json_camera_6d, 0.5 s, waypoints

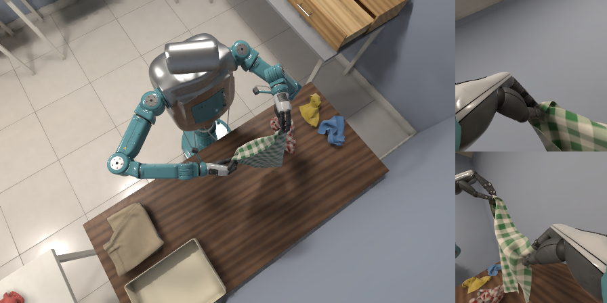R 28 37 1119, 64 -42 64, 76 46 -46, 0, tips 14 40 126, 21 52 126, 4 50 126. L 217 -86 958, 15 90 40, -14 -38 91, 0, tips 14 -34 125, 17 -47 124, 5 -48 126. Base. Camera 1487, 0 -29 -96
{"right": {"position": [0.028, 0.037, 1.119], "rotation": [0.107, -0.780, -0.617, 0.759, 0.465, -0.456], "gripper": 0.000, "thumb": [0.014, 0.040, 0.126], "index": [0.021, 0.052, 0.126], "middle": [0.004, 0.050, 0.126]}, "left": {"position": [0.217, -0.086, 0.958], "rotation": [-0.978, 0.195, -0.067, -0.139, -0.384, 0.913], "gripper": 0.000, "thumb": [0.014, -0.034, 0.125], "index": [0.017, -0.047, 0.124], "middle": [0.005, -0.048, 0.126]}, "base": [0.000, 0.000, 0.000]}

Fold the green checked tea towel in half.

{"right": {"position": [0.013, 0.052, 1.065], "rotation": [0.195, -0.903, -0.384, 0.684, 0.405, -0.606], "gripper": 0.000, "thumb": [0.018, 0.068, 0.116], "index": [0.019, 0.034, 0.119], "middle": [0.005, 0.041, 0.121]}, "left": {"position": [0.226, -0.084, 0.969], "rotation": [-0.967, 0.244, -0.074, -0.165, -0.376, 0.912], "gripper": 0.000, "thumb": [0.017, -0.057, 0.117], "index": [0.020, -0.036, 0.120], "middle": [0.005, -0.040, 0.122]}, "base": [0.000, -0.001, 0.000]}
